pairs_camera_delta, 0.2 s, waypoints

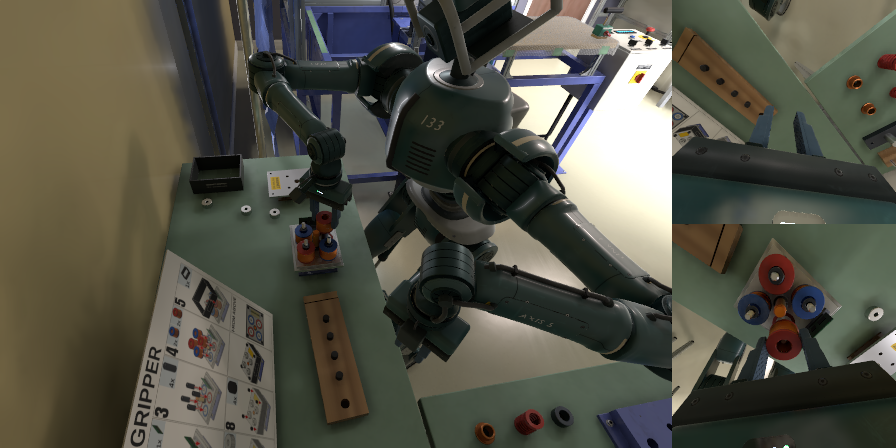R -26 -12 833, -3 68 74, -88 -37 30, 44. L 124 203 567, -5 68 73, 73 52 -44, 29. Base. Camera 728, 4 -68 -73

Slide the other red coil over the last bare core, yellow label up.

R: position x=+0 y=+3 z=+3 rotation rx=-0.1 ry=+0.0 rz=+0.1 grip=-10 | L: position x=+0 y=+0 z=+0
